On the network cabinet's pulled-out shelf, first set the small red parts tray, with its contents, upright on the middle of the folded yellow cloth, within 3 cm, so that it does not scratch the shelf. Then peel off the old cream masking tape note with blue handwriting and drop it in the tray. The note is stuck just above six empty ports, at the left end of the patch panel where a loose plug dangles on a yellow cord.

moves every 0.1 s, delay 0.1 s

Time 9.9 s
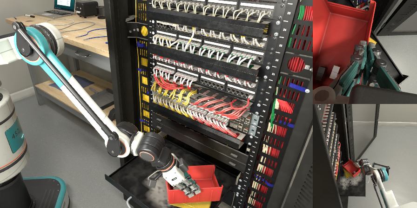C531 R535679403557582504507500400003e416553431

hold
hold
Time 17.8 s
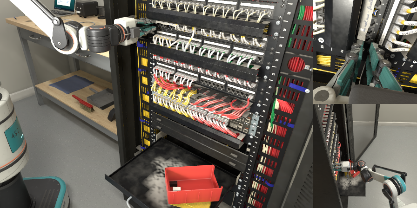C531 R495554495559501581501600498015e367485459

R499501500
R499501499
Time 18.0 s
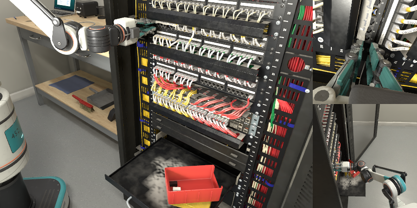C531 R495555496560501580500600499015e366485459

R500500497
R500498496
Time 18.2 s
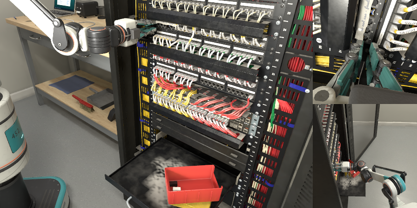C531 R496555495559501580500600499015e367485459

R502498495
R503499495
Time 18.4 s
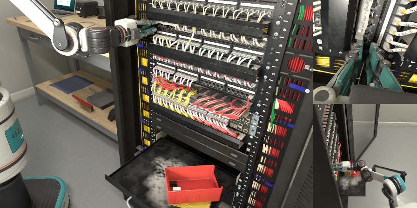C531 R496555495559501581500600499015e367485459

R503499496
R502498498
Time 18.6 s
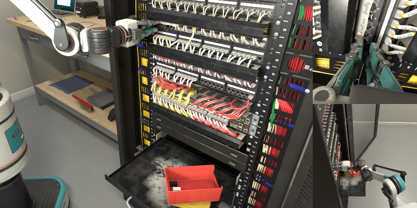C531 R497555494559501581499600499015e368486458

R501498500
R501498502
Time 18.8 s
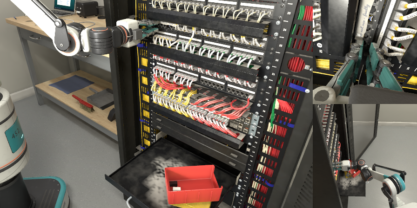C531 R498555493559501581499600499015e368486458

R498498504
R495498505
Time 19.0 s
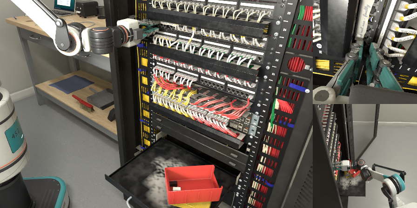C531 R498555494559501580499600499015e368486458

R495498503
hold
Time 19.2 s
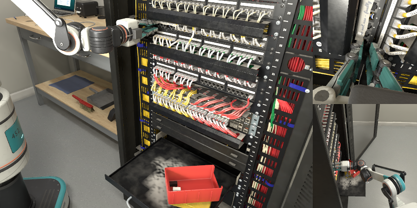C531 R497555495559501580499600499015e367486459

hold
hold
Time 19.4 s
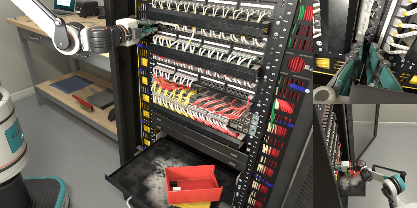C531 R497555495559501580499600499015e367486459

R499499500
R498499501498501496500
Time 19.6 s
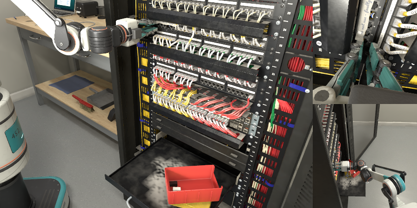C531 R497555495559501580499600499015e367486459

R498500502494503491500
R498501502491504487500
